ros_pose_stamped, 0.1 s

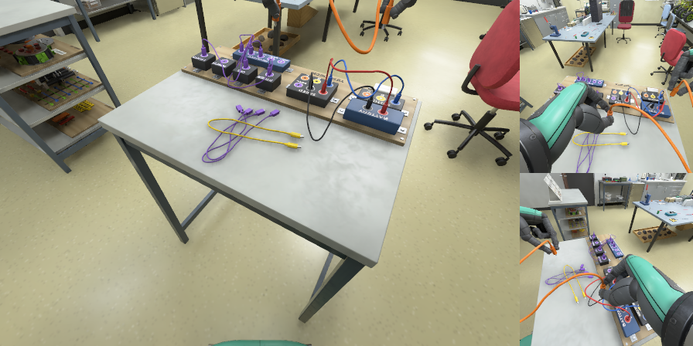R 615 -217 283, -20 51 -84, 93 37 0, 1, tips 14 36 125, 16 57 127, 6 45 64, -10 43 56, -22 41 51. L 606 -22 286, 0 -55 -84, -100 1 -1, 0, tips 14 -36 124, 16 -57 126, 6 -45 63, -10 -43 56, -22 -42 51. Base. Head 0 40. Camera 161 0 400, 64 0 -77, 0 -100 0
right_pose: {position: {x: 0.6150, y: -0.2165, z: 0.2825}, orientation: {x: -0.540, y: -0.793, z: -0.159, w: 0.235}}
right_gripper: {position: 0.0005}
right_thumb: {thumb_x: 0.0138, thumb_y: 0.0357, thumb_z: 0.1247}
right_index: {index_x: 0.0157, index_y: 0.0573, index_z: 0.1268}
right_middle: {middle_x: 0.0065, middle_y: 0.0451, middle_z: 0.0639}
right_ring: {ring_x: -0.0101, ring_y: 0.0429, ring_z: 0.0559}
right_little: {little_x: -0.0215, little_y: 0.0414, little_z: 0.0509}
left_pose: {position: {x: 0.6056, y: -0.0219, z: 0.2859}, orientation: {x: 0.673, y: -0.682, z: 0.205, w: 0.200}}
left_gripper: {position: 0.0003}
left_thumb: {thumb_x: 0.0138, thumb_y: -0.0358, thumb_z: 0.1243}
left_index: {index_x: 0.0160, index_y: -0.0572, index_z: 0.1262}
left_middle: {middle_x: 0.0063, middle_y: -0.0450, middle_z: 0.0634}
left_ring: {ring_x: -0.0098, ring_y: -0.0427, ring_z: 0.0560}
left_little: {little_x: -0.0219, little_y: -0.0417, little_z: 0.0510}
base: {forward: 0.0000, left: 0.0000, turn_left: 0.000}
head: {pan: 0.000, tilt: 0.697}

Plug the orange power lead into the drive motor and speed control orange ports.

right_pose: {position: {x: 0.6153, y: -0.2166, z: 0.2823}, orientation: {x: -0.540, y: -0.792, z: -0.158, w: 0.236}}
right_gripper: {position: 0.0000}
right_thumb: {thumb_x: 0.0158, thumb_y: 0.0463, thumb_z: 0.1217}
right_index: {index_x: 0.0173, index_y: 0.0468, index_z: 0.1236}
right_middle: {middle_x: 0.0064, middle_y: 0.0445, middle_z: 0.0635}
right_ring: {ring_x: -0.0106, ring_y: 0.0425, ring_z: 0.0555}
right_little: {little_x: -0.0211, little_y: 0.0413, little_z: 0.0509}
left_pose: {position: {x: 0.6060, y: -0.0219, z: 0.2857}, orientation: {x: 0.673, y: -0.682, z: 0.205, w: 0.200}}
left_gripper: {position: 0.0000}
left_thumb: {thumb_x: 0.0152, thumb_y: -0.0468, thumb_z: 0.1208}
left_index: {index_x: 0.0169, index_y: -0.0473, index_z: 0.1233}
left_middle: {middle_x: 0.0062, middle_y: -0.0449, middle_z: 0.0634}
left_ring: {ring_x: -0.0099, ring_y: -0.0428, ring_z: 0.0558}
left_little: {little_x: -0.0214, little_y: -0.0415, little_z: 0.0513}
base: {forward: 0.0314, left: 0.0294, turn_left: -0.059}
head: {pan: 0.003, tilt: 0.695}
